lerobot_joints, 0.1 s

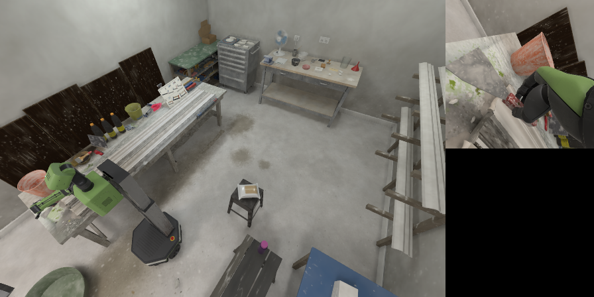R joints 11 48 53 -77 57, 311 -687 861, -47 -10 -88, 15 -99 4, 15, tips 15 33 124, 22 62 125, 4 64 125, -12 55 120. Torso joints 798. Base. Camera 44 1000 2388, -53 -37 -76, -54 84 -4
{"j1.pos": 11.1, "j2.pos": 47.9, "j3.pos": 53.2, "j4.pos": -77.5, "j5.pos": 56.9, "grip.pos": 16, "thumb_x.pos": 14.9, "thumb_y.pos": 32.5, "thumb_z.pos": 124.0, "index_x.pos": 21.9, "index_y.pos": 62.0, "index_z.pos": 125.0, "middle_x.pos": 4.1, "middle_y.pos": 63.6, "middle_z.pos": 124.9, "ring_x.pos": -12.1, "ring_y.pos": 54.6, "ring_z.pos": 120.2, "t1.pos": 798.1, "forward.pos": 0.0, "left.pos": 0.0, "turn_left.pos": 0.0}

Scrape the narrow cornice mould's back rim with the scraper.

{"j1.pos": 16.7, "j2.pos": 46.0, "j3.pos": 48.8, "j4.pos": -78.4, "j5.pos": 61.8, "grip.pos": 1, "thumb_x.pos": 15.9, "thumb_y.pos": 54.1, "thumb_z.pos": 116.0, "index_x.pos": 20.9, "index_y.pos": 50.1, "index_z.pos": 121.1, "middle_x.pos": 4.5, "middle_y.pos": 53.5, "middle_z.pos": 120.8, "ring_x.pos": -12.1, "ring_y.pos": 54.5, "ring_z.pos": 120.3, "t1.pos": 798.1, "forward.pos": 0.0, "left.pos": 0.0, "turn_left.pos": 0.0}
